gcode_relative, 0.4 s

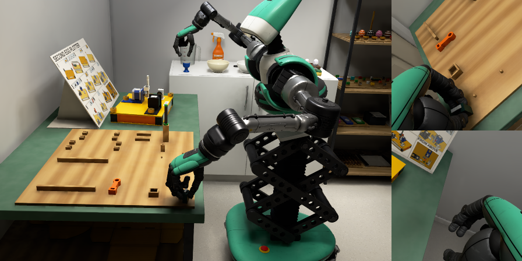R 461 -259 1052, 0 0 -100, 98 -20 0, 26, tips 15 26 124, 23 67 126, 6 67 125, -10 41 66, -22 39 60. L 443 675 883, 0 0 -100, -98 18 0, 7, tips 15 -35 124, 24 -57 126, 7 -58 125, -10 -40 63, -21 -39 57. Base. Camera 447 1470 1378, -3 -92 -38, -100 2 3

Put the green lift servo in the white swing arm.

T1 G91 G1 X0.0 Y0.0 Z0.0 A0.0 B0.0 C0.0 S26.0
T2 G91 G1 X0.2 Y0.2 Z17.3 A0.0 B0.0 C0.0 S0.0
T2 M100 (thumb) 0.1 -1.6 0.8
T2 M100 (index) -0.2 2.1 -0.2
T2 M100 (middle) -0.7 2.2 -0.2
T2 M100 (ring) 0.1 0.1 -4.4
T2 M100 (little) -0.2 0.8 -2.7
